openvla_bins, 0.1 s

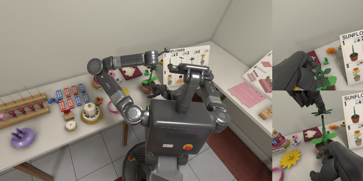R 88 20 996, -76 35 55, 12 -76 64, 24, tips 15 20 124, 15 74 125, 7 43 74, -10 40 66, -22 39 59. L 111 -161 976, 31 46 83, 40 73 -55, 12, tips 15 -28 124, 15 -65 125, 7 -44 66, -10 -42 59, -22 -40 54. Base. Camera 886, 8 -64 -76

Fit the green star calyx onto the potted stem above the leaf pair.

128 128 128 128 128 128 63 128 128 128 128 128 128 128 128 128 128 128 128 128 128 128 128 128 128 128 127 127 0 128 128 128 128 128 128 128 128 128 128 128 128 128 128 128 128 128 128
